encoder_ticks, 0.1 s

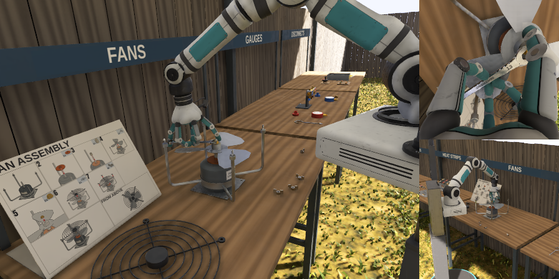R joints -33 46 81 -4 59 -104, 576 323 168, -4 -10 -99, -77 64 -3, 11, tips 0 -14 132, 89 -29 145, 8 11 132, -8 10 132, -89 -29 145. Torso joints 791. Base. Camera -227 779 526, 78 -51 -35, -57 -82 -6
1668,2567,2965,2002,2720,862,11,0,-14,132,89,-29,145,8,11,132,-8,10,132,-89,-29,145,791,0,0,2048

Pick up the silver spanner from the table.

1669,2560,2979,1997,2709,868,0,0,-6,127,90,-29,145,7,4,129,-8,4,129,-88,-29,145,791,0,0,2048
